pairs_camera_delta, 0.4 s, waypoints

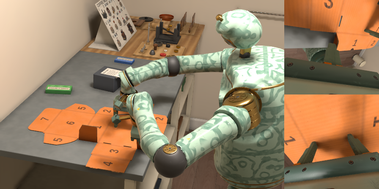R -59 126 1868, -5 90 43, -98 -14 17, 84. L -1 169 1674, 3 66 75, 22 -74 63, 0. Base. Camera 1781, 5 -90 -42

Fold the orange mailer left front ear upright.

R: position x=+0 y=+10 z=+5 rotation rx=-0.2 ry=+0.0 rz=-0.1 grip=+1 | L: position x=+13 y=-15 z=+70 rotation rx=+0.2 ry=+0.1 rz=-0.1 grip=+1 | base forward=+0 left=+0 turn_left=+0.0
